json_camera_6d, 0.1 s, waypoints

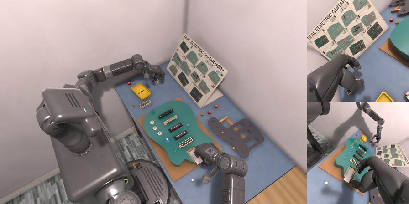R 225 262 855, 9 54 84, -53 -69 50, 27, tips 15 25 124, 23 67 126, 6 68 125, -10 41 66, -22 39 59. L 29 -149 1256, 9 55 83, -94 32 -11, 32, tips 15 -23 125, 24 -70 125, 6 -70 126, -10 -40 66, -21 -39 60. Base. Camera 1890, -9 -54 -84
{"right": {"position": [0.225, 0.262, 0.855], "rotation": [-0.846, 0.484, -0.225, -0.527, -0.687, 0.500], "gripper": 0.027, "thumb": [0.015, 0.025, 0.124], "index": [0.023, 0.067, 0.126], "middle": [0.006, 0.068, 0.125], "ring": [-0.010, 0.041, 0.066], "little": [-0.022, 0.039, 0.059]}, "left": {"position": [0.029, -0.149, 1.256], "rotation": [0.330, 0.772, -0.544, -0.940, 0.322, -0.113], "gripper": 0.032, "thumb": [0.015, -0.023, 0.125], "index": [0.024, -0.070, 0.125], "middle": [0.006, -0.070, 0.126], "ring": [-0.010, -0.040, 0.066], "little": [-0.021, -0.039, 0.060]}, "base": [0.000, 0.000, 0.000]}

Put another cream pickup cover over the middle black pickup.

{"right": {"position": [0.225, 0.262, 0.855], "rotation": [-0.845, 0.486, -0.222, -0.527, -0.689, 0.498], "gripper": 0.028, "thumb": [0.015, 0.025, 0.124], "index": [0.023, 0.069, 0.125], "middle": [0.006, 0.068, 0.125], "ring": [-0.010, 0.040, 0.066], "little": [-0.021, 0.039, 0.060]}, "left": {"position": [0.019, -0.172, 1.277], "rotation": [0.421, 0.738, -0.527, -0.902, 0.399, -0.163], "gripper": 0.033, "thumb": [0.015, -0.023, 0.125], "index": [0.023, -0.071, 0.125], "middle": [0.006, -0.070, 0.126], "ring": [-0.010, -0.040, 0.065], "little": [-0.022, -0.040, 0.059]}, "base": [0.000, 0.000, 0.000]}
